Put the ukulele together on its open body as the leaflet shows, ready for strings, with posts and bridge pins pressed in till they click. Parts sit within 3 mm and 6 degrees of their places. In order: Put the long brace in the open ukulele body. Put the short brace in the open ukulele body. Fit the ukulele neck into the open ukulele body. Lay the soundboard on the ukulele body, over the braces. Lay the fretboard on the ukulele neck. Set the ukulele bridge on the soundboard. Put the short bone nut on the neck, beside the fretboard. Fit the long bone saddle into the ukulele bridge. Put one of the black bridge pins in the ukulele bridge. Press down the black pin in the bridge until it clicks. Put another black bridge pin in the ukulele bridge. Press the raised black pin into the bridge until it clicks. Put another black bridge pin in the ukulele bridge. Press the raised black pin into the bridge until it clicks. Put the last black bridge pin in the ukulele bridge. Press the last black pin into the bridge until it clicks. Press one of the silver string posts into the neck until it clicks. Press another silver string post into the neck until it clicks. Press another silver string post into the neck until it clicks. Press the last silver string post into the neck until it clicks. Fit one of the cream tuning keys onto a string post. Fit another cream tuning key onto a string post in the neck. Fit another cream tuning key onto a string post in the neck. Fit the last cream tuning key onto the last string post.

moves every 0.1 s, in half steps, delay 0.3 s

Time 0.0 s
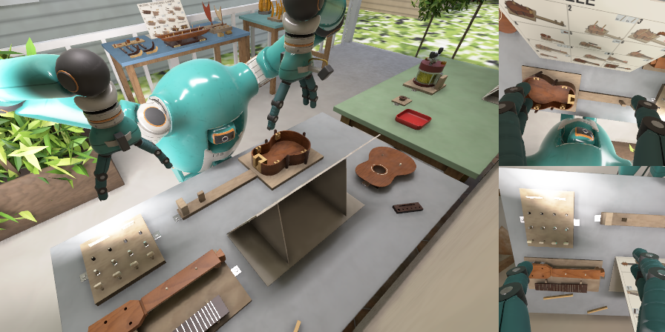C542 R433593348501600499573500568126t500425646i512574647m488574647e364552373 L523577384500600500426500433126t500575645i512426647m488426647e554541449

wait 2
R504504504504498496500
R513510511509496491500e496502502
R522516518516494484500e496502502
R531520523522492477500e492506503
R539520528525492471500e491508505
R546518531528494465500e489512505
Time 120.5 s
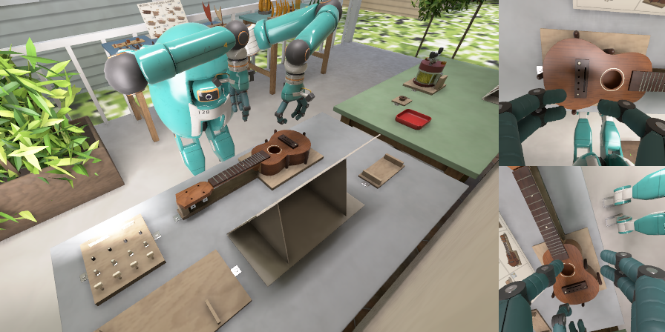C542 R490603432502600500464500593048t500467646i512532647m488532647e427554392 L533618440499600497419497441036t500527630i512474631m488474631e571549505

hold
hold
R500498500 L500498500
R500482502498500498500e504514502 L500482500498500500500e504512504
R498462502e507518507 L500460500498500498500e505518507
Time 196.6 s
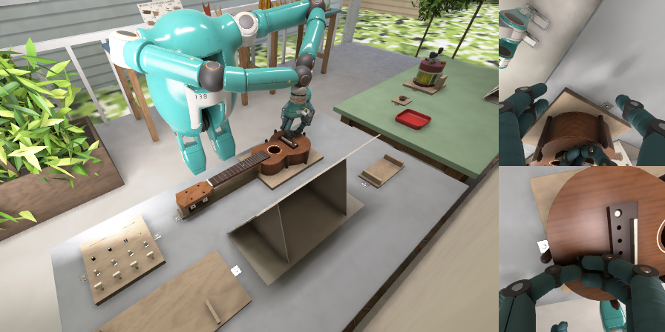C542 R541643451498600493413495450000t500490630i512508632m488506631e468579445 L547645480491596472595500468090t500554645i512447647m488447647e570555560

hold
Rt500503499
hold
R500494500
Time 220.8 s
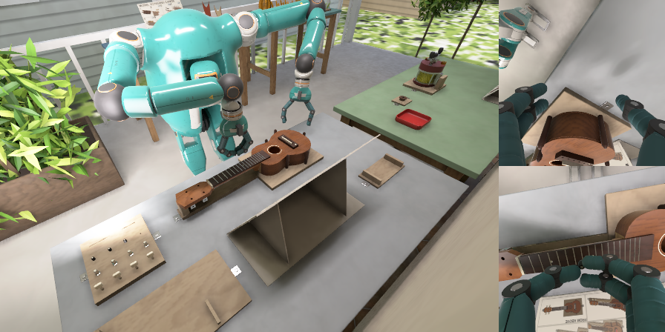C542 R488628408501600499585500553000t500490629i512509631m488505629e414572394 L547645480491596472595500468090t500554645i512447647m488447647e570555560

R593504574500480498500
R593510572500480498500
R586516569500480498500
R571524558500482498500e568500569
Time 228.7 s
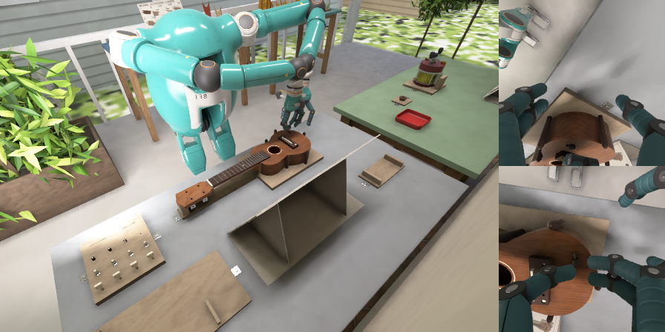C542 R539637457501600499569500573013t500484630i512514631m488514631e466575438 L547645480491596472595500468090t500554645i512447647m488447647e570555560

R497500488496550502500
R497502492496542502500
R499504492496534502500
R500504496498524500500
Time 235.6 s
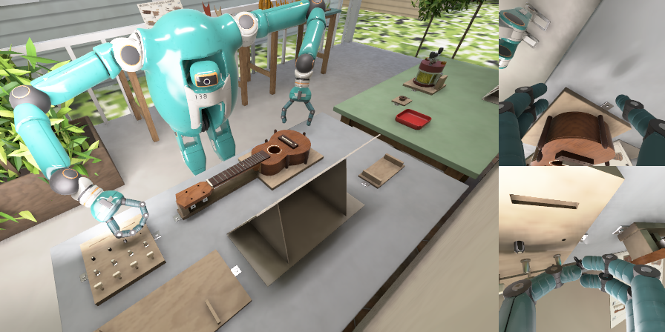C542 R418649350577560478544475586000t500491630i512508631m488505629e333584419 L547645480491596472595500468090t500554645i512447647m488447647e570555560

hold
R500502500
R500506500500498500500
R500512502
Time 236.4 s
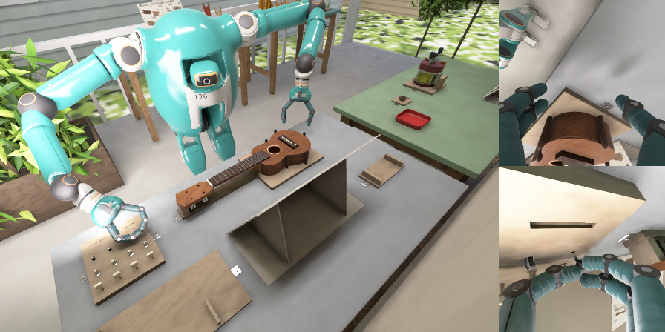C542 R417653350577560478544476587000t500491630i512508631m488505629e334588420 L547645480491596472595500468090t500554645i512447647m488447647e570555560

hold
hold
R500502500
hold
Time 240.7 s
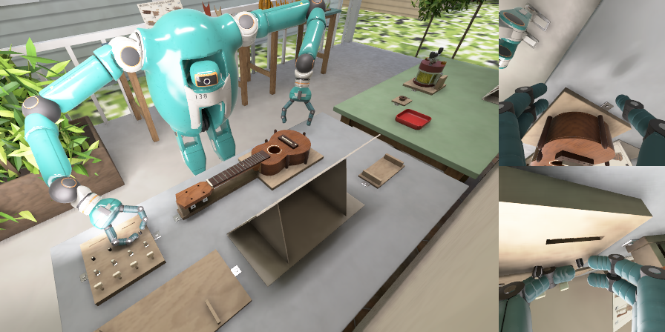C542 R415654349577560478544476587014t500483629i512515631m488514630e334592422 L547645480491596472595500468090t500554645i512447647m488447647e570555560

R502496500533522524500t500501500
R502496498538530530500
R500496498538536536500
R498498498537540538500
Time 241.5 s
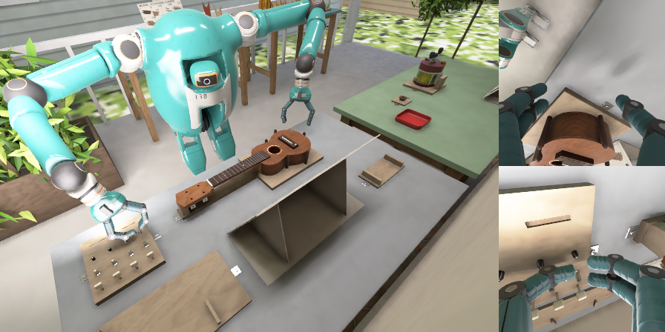C542 R414651349547587486576468556013t500484630i512514631m488514630e341573410 L547645480491596472595500468090t500554645i512447647m488447647e570555560

R502502498516538534500
R502502500511530527500
R500502500506520519500
R500502500503512512500
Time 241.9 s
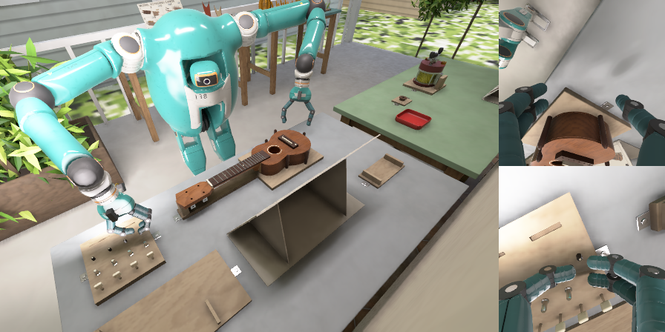C542 R413651349517598495596485522013t500484630i512514631m488514630e352573403 L547645480491596472595500468090t500554645i512447647m488447647e570555560

R500502500503506506500
hold
hold
hold
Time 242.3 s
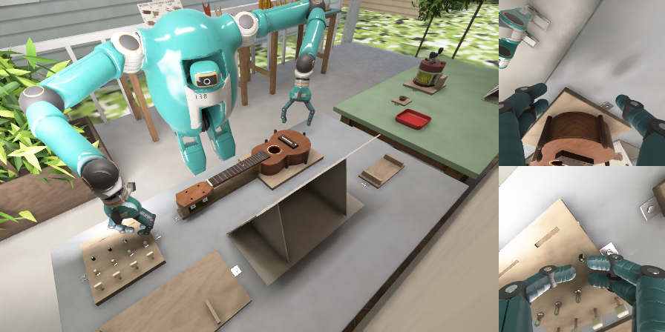C542 R413652349501600499600499505013t500484630i512514631m488514630e359575399 L547645480491596472595500468090t500554645i512447647m488447647e570555560

R500510500
R500520500500502500500
R500522500
R500518500
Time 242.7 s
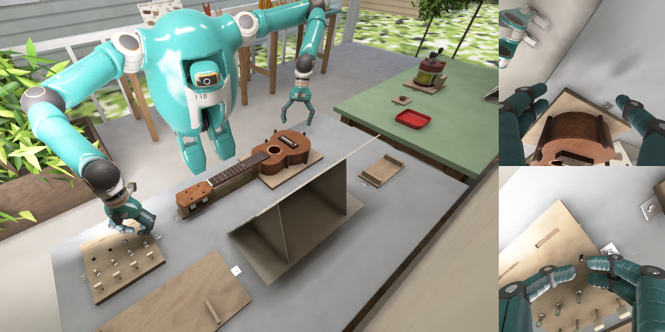C542 R413652349500600499600500504013t500484630i512514631m488514630e360575399 L547645480491596472595500468090t500554645i512447647m488447647e570555560

hold
hold
hold
Rt500505500i500495500m500495501
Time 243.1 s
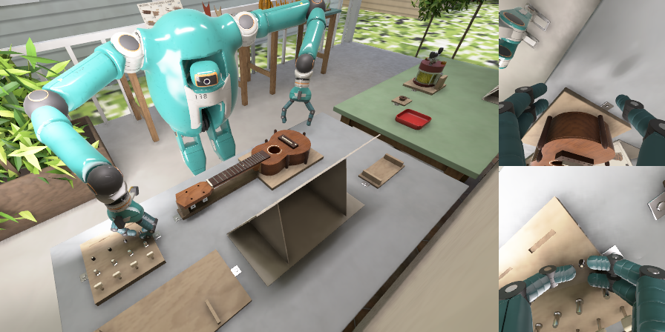C542 R413656349500600499600500503013t500484630i512514631m488514630e361577399 L547645480491596472595500468090t500554645i512447647m488447647e570555560

hold
Rt500505500i500495500m500495500
Rt500504500i500495500m500494500
Rt500504500i500495500m500494500
Rt500500499i500499499m500499499
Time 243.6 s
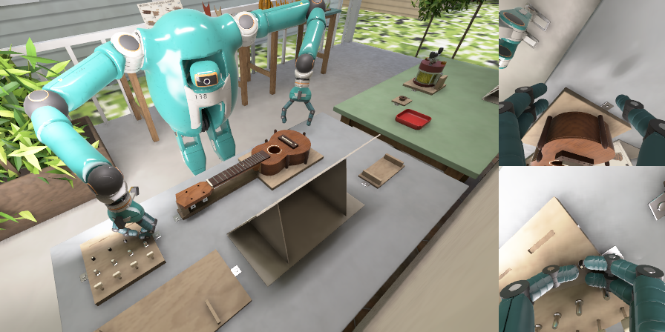C542 R413656349500600499600500503005t500488630i512510631m488510631e361577399 L547645480491596472595500468090t500554645i512447647m488447647e570555560

Rt500501497i500497497m500500498
Rt500502497
Rt500503498i500496498m500499499
R500494500t500502499i500497499m500499500
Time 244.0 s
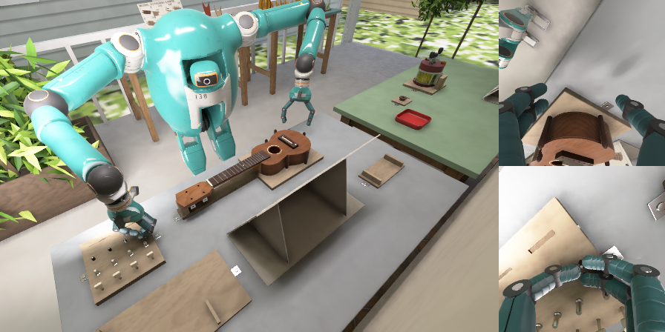C542 R413656349500600499600500503001t500490630i512509632m488506630e361577399 L547645480491596472595500468090t500554645i512447647m488447647e570555560

R500492500
hold
hold
hold
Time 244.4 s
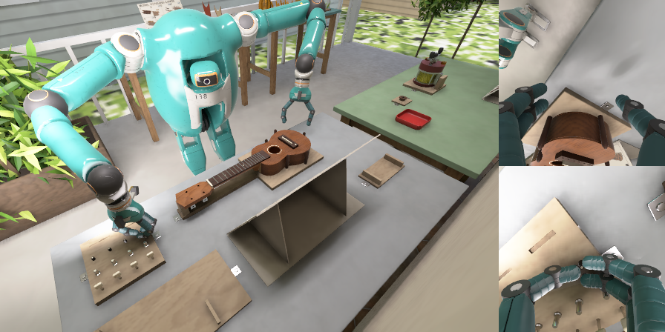C542 R413655349500600499600500503000t500490629i512509631m488505629e361577399 L547645480491596472595500468090t500554645i512447647m488447647e570555560

Ri500496498
hold
hold
hold
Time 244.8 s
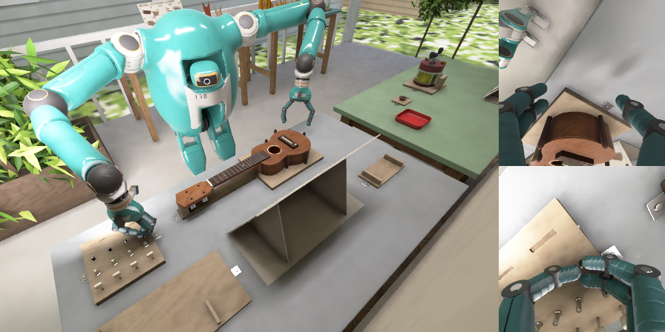C542 R413655349500600499600500503000t500490629i512509631m488505629e360577399 L547645480491596472595500468090t500554645i512447647m488447647e570555560

hold
Rt500503499i500495498m500499500
Rt500504498i500495497
hold
Ri500494497
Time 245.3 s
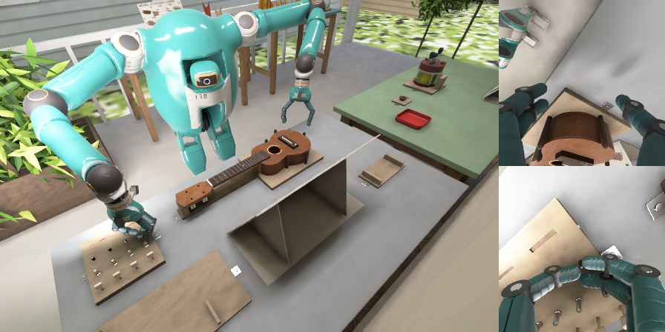C542 R413655349500600499600500503000t500490629i512509631m488505629e361577399 L547645480491596472595500468090t500554645i512447647m488447647e570555560

Rt500504498
hold
hold
R500504500
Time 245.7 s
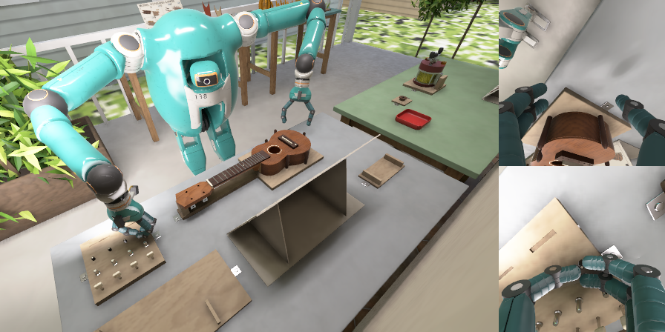C542 R413655349500600499600500503000t500490629i512509631m488504629e360577399 L547645480491596472595500468090t500554645i512447647m488447647e570555560

R500506500
R500508500
R500506500
Ri500493496m500499499
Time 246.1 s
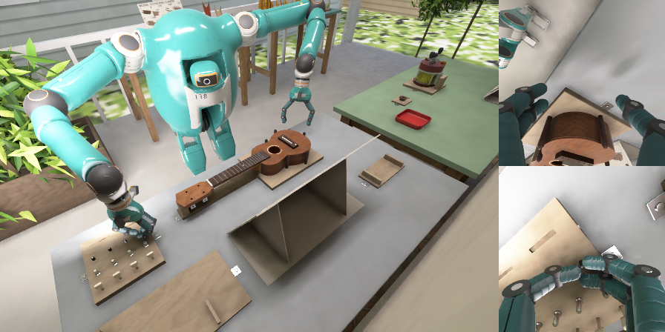C542 R413656349500600499600500503000t500490630i512509631m488504629e361577399 L547645480491596472595500468090t500554645i512447647m488447647e570555560

Rt500505498m500498499
Rt500506497i500492496
Rt500507496i500491495m500498499
Rm500498499
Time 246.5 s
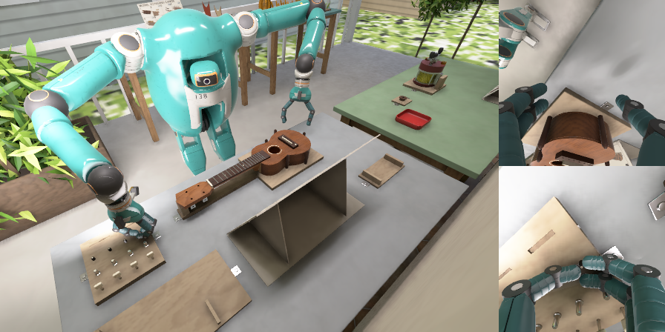C542 R413656349500600499600500503000t500490630i512509631m488504629e361577399 L547645480491596472595500468090t500554645i512447647m488447647e570555560

R500504500t500508495i500490494m500497498
hold
R500498500i500489494
R500492500
R500490500t500507496i500490494m500499500
Rt500504498i500492495m500502501
Rt500503499i500492496
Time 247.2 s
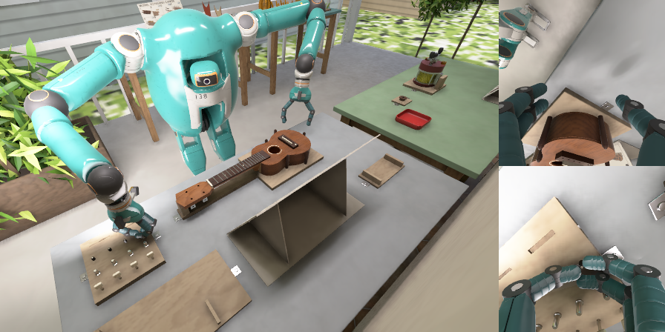C542 R413656349500600499600500503000t500490630i512509631m488501627e361577399 L547646480491596472595500468090t500554645i512447647m488447647e570555560

Rm500502501
hold
Rt500504498i500493496
hold
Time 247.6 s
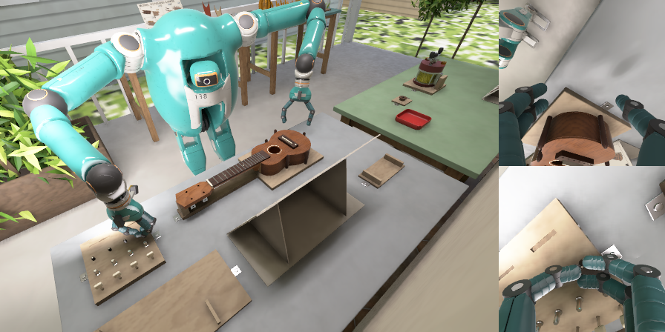C542 R413655349500600499600500503000t500490630i512509632m488502628e360577399 L547645480491596472595500468090t500554645i512447647m488447647e570555560

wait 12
R502486502
R507472505500498500500e498480498
R522458516500494500500
R542450531500490500500
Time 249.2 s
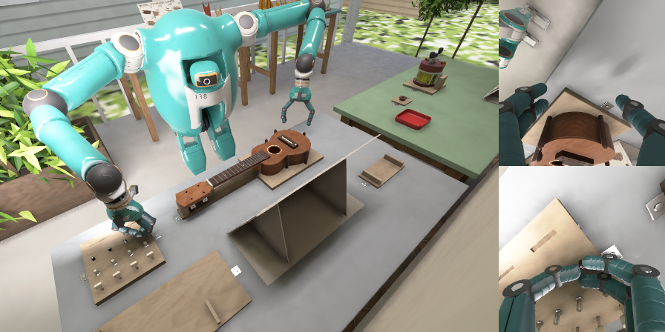C542 R413655349500600499600500503000t500490630i512509632m488503629e360577399 L547645480491596472595500468090t500554645i512447647m488447647e570555560

R564448551500484500500
R582452565500482500500
R593460572502480500500
R595466574502478500500
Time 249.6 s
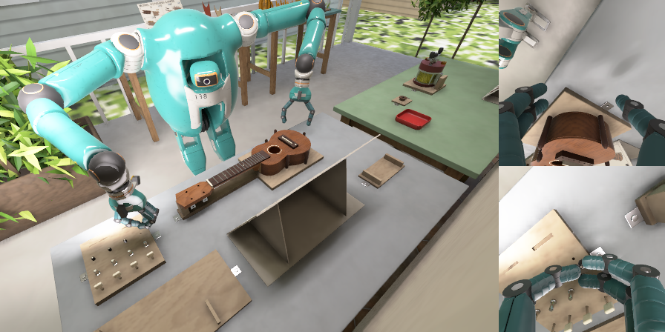C542 R418646353500600499600500507000t500490630i512509632m488503629e360572398 L547645480491596472595500468090t500554645i512447647m488447647e570555560

R595472576502480500500e558498481
R597474575500480500500e568498480
R597478575500480500500e577504483
R597482577502482500500e583508486
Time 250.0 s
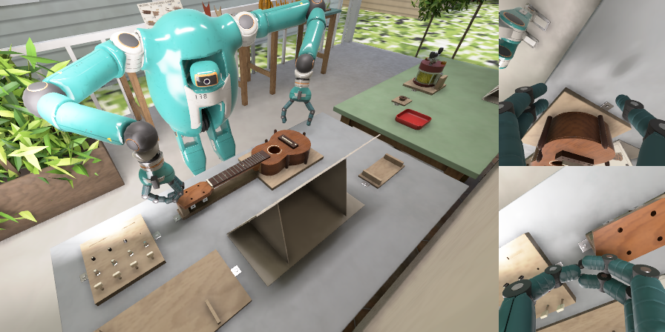C542 R437637368500600499597500523000t500490630i512509632m488503629e368571395 L547645480491596472595500468090t500554645i512447647m488447647e570555560

R597482575502484500500e590506492
R597486577500482500500e596506497
R599484575500482498500e599504503
R599488577502482500500e604504510
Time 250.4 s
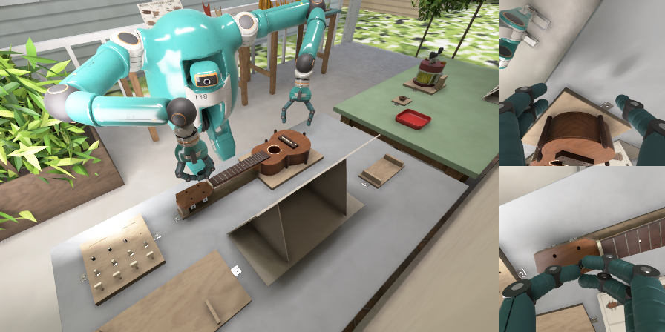C542 R459632385500600499593500537000t500490630i512509632m488503629e384571392 L547645480491596472595500468090t500554645i512447647m488447647e570555560

R597490577502482500500e607502518
R597492577500482498500
R597496577500482498500
R597496577500482500500
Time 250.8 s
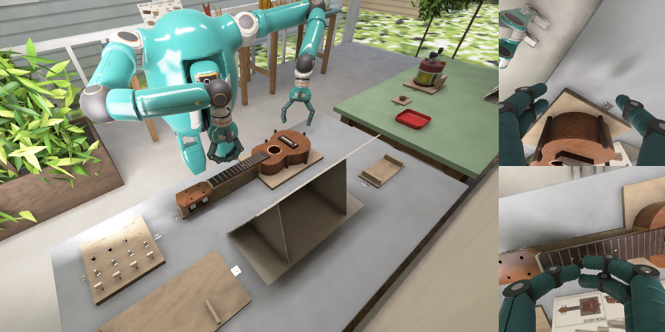C542 R480629402500600500587500549000t500490630i512509632m488503629e406573392 L547646480491596473595500468090t500554645i512447647m488447647e570555560

R599500577500480500500
R599504577500478498500
R595510576500478498500i500493495
R591516572500480498500t500505497i500492495m500499500
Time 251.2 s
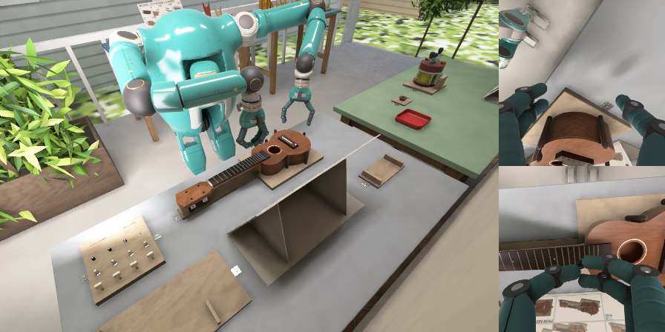C542 R502628419500600500580500560000t500490630i512509632m488503629e430573400 L547645480491596473595500468090t500554645i512447647m488447647e570555560

R578524562500482498500t500506496i500491494m500499499e571500572
R560530547500484498500t500507496m500498499
R537532528t500508495i500490493
R520526514500496498500t500509495i500489493m500497499
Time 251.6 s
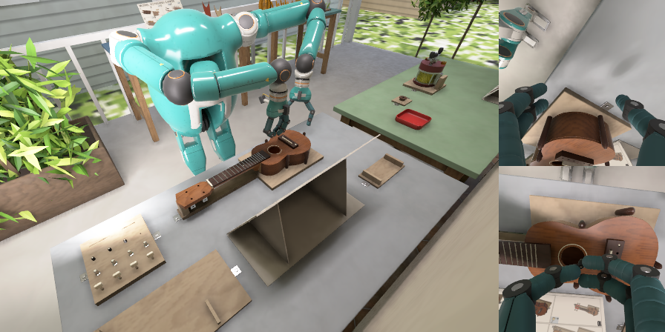C542 R523630436500600500569500572000t500490630i512509632m488503629e451573416 L547645480491596473595500468090t500554645i512447647m488447647e570555560

R509514505t500507495i500490493m500499499
Rt500504497i500492495m500501501
Rt500503498m500502501
hold
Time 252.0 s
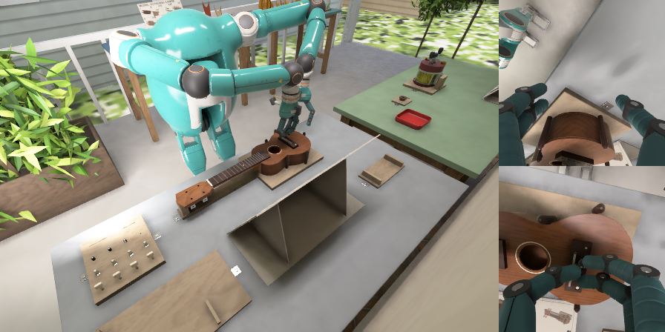C542 R532636443500600500563500578000t500490630i512509632m488501628e460575426 L547645480491596472595500468090t500554645i512447647m488447647e570555560

hold
hold
R500502500494500499500
R498504500488502497500
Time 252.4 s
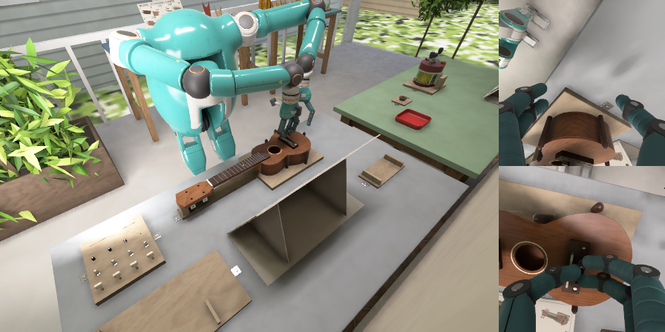C542 R533637443501600500563500578000t500490630i512509631m488502628e460575427 L547645480491596472595500468090t500554645i512447647m488447647e570555560

R498504502488502497500
R500502500492500497500
R500500502496500498500
R500500500
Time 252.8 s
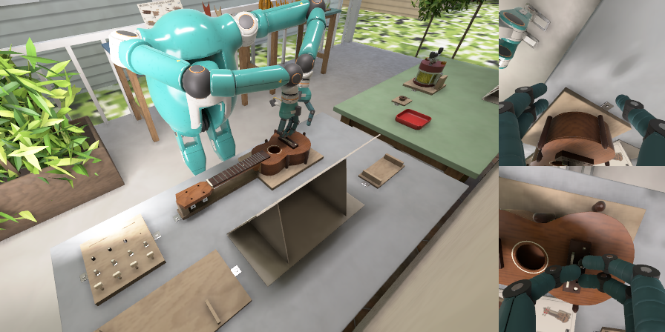C542 R533637443502600495563503577000t500490630i512509631m488503629e460575427 L547645480491596472595500468090t500554645i512447647m488447647e570555560

hold
hold
R500502500500498500500
R500504500
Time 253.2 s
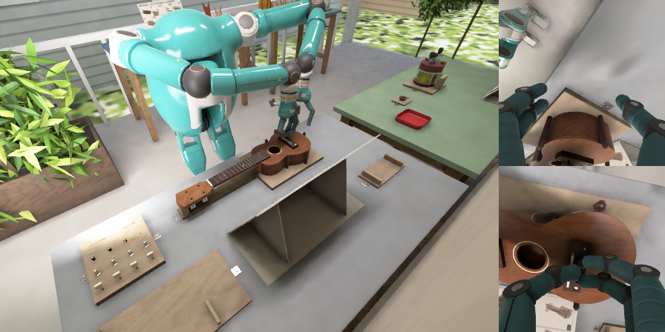C542 R533637443503600491564505577000t500490630i512509631m488503629e460575427 L547645480491596472595500468090t500554645i512447647m488447647e570555560

hold
Rt500504497i500498500m500499500
Rt500505497m500498500
Rt500506497i500498500m500497499
Rt500506496i500497499m500496498
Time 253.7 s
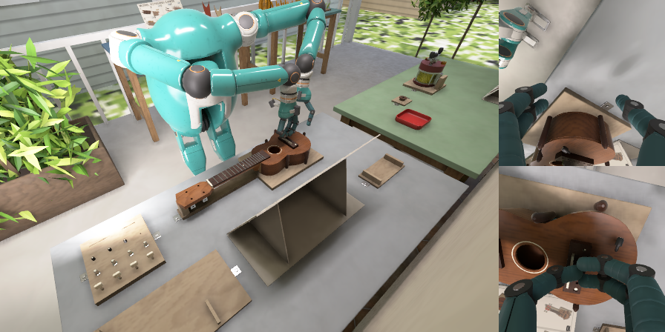C542 R533638443503600491563505578000t500492629i512502628m488503629e460575427 L547645480491596472595500468090t500554645i512447647m488447647e570555560

Rt500507496i500496498m500495498
Ri500495498
Rt500503498i500498500m500498500
Rt500500501i500501501m500501501
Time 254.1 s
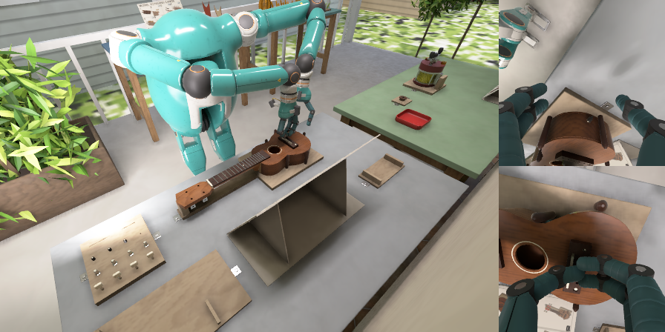C542 R533638443503600491563505578000t500495628i512502628m488502629e460575427 L547645480491596472595500468090t500554645i512447647m488447647e570555560

Ri500501501
hold
Rt500501499
hold
